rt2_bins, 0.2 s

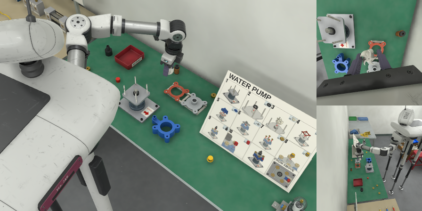R 746 -73 166, -1 15 -99, 100 2 0, 42. Base. Camera -206 -543 1250, 55 30 -78, 47 -88 -1

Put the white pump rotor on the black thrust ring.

0 113 140 132 128 128 179 173 128 128 128
